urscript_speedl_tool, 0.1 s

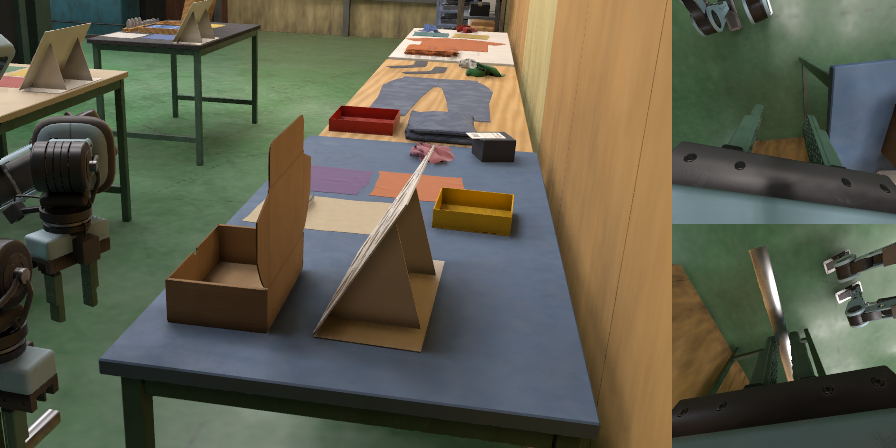R -330 522 694, 1 100 -1, -97 1 25, 16. L -361 510 1025, 0 100 0, 49 0 87, 50. Base. Camera 662, 1 34 94, 100 -3 0

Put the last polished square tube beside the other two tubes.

speedl(in_tool([0.000, 0.000, 0.000, 0.00, 0.00, 0.00]), a=5) # right
rq_move(227) # right
speedl(in_tool([0.000, 0.000, 0.000, 0.00, 0.00, 0.00]), a=5) # left
rq_move(138) # left
set_base([-0.033, 0.099, -0.23])
